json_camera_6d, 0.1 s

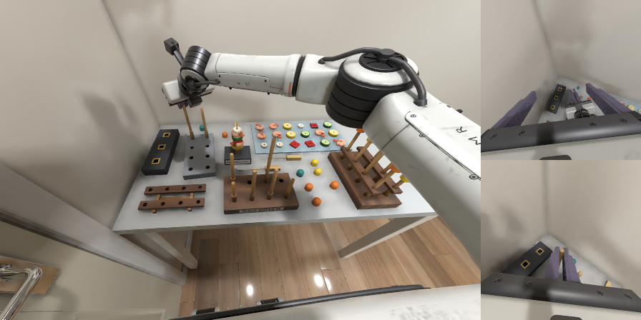R -204 -199 565, -45 -3 89, 80 -44 40, 9. L -216 -341 281, -30 20 93, 85 -38 36, 128. Camera 459, 0 -68 -74
{"right": {"position": [-0.204, -0.199, 0.565], "rotation": [-0.384, -0.896, -0.222, 0.804, -0.443, 0.397], "gripper": 0.009}, "left": {"position": [-0.216, -0.341, 0.281], "rotation": [-0.429, -0.902, 0.050, 0.851, -0.385, 0.357], "gripper": 0.128}}

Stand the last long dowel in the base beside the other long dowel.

{"right": {"position": [-0.204, -0.203, 0.561], "rotation": [-0.384, -0.897, -0.220, 0.804, -0.442, 0.397], "gripper": 0.000}, "left": {"position": [-0.216, -0.341, 0.281], "rotation": [-0.429, -0.902, 0.050, 0.851, -0.385, 0.357], "gripper": 0.128}}
